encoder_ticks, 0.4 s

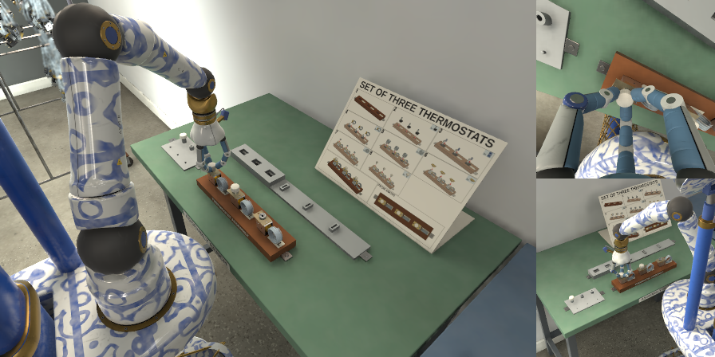R joints -68 21 -25 113 12 48 120, 337 301 933, 0 1 -100, 11 -99 -1, 17, tips 0 -17 146, 13 9 144, -14 9 145. Torso joints 513. Base. Camera 124 -490 1559, 34 68 -65, 89 -46 -2
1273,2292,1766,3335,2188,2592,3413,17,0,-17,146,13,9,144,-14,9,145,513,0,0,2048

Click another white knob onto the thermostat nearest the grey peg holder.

1268,2282,1762,3329,2177,2611,3423,3,0,-4,139,-3,-1,136,3,-2,135,512,0,0,2048
